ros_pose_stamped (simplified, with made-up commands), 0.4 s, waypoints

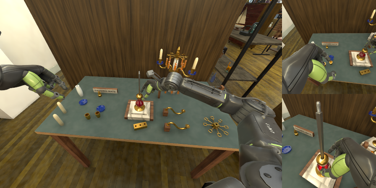R 552 -193 158, 14 53 -84, 97 -24 1, 34, tips 15 13 124, 16 80 126, 6 43 74, -10 40 66, -21 39 59. L 442 129 352, 0 -50 -86, -100 0 0, 20, tips 15 -22 124, 16 -70 125, 6 -43 74, -10 -40 65, -21 -39 59. Base. Head -19 41. Camera 102 -27 573, 72 -25 -65, -33 -95 0
right_pose: {position: {x: 0.5524, y: -0.1934, z: 0.1584}, orientation: {x: -0.755, y: -0.590, z: -0.226, w: 0.173}}
right_gripper: {position: 0.0341}
right_thumb: {thumb_x: 0.0153, thumb_y: 0.0127, thumb_z: 0.1244}
right_index: {index_x: 0.0156, index_y: 0.0803, index_z: 0.1257}
right_middle: {middle_x: 0.0062, middle_y: 0.0432, middle_z: 0.0741}
right_ring: {ring_x: -0.0103, ring_y: 0.0405, ring_z: 0.0659}
right_little: {little_x: -0.0215, little_y: 0.0393, little_z: 0.0593}
left_pose: {position: {x: 0.4424, y: 0.1288, z: 0.3518}, orientation: {x: 0.683, y: -0.682, z: 0.186, w: 0.183}}
left_gripper: {position: 0.0198}
left_thumb: {thumb_x: 0.0155, thumb_y: -0.0218, thumb_z: 0.1240}
left_index: {index_x: 0.0158, index_y: -0.0702, index_z: 0.1248}
left_middle: {middle_x: 0.0063, middle_y: -0.0431, middle_z: 0.0736}
left_ring: {ring_x: -0.0099, ring_y: -0.0405, ring_z: 0.0654}
left_little: {little_x: -0.0214, little_y: -0.0392, little_z: 0.0591}
base: {forward: 0.0000, left: 0.0000, turn_left: 0.000}
head: {pan: -0.331, tilt: 0.709}

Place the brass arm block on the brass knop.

right_pose: {position: {x: 0.5405, y: -0.2439, z: 0.1803}, orientation: {x: -0.755, y: -0.590, z: -0.226, w: 0.173}}
right_gripper: {position: 0.0339}
right_thumb: {thumb_x: 0.0154, thumb_y: 0.0128, thumb_z: 0.1245}
right_middle: {middle_x: 0.0062, middle_y: 0.0433, middle_z: 0.0743}
right_ring: {ring_x: -0.0103, ring_y: 0.0406, ring_z: 0.0655}
right_little: {little_x: -0.0212, little_y: 0.0393, little_z: 0.0592}
left_pose: {position: {x: 0.4445, y: 0.0491, z: 0.2511}, orientation: {x: 0.671, y: -0.691, z: 0.187, w: 0.191}}
left_gripper: {position: 0.0245}
left_thumb: {thumb_x: 0.0152, thumb_y: -0.0191, thumb_z: 0.1241}
left_index: {index_x: 0.0154, index_y: -0.0743, index_z: 0.1249}
left_middle: {middle_x: 0.0063, middle_y: -0.0431, middle_z: 0.0748}
left_ring: {ring_x: -0.0104, ring_y: -0.0406, ring_z: 0.0660}
left_little: {little_x: -0.0213, little_y: -0.0394, little_z: 0.0602}
base: {forward: -0.0001, left: 0.0000, turn_left: 0.000}
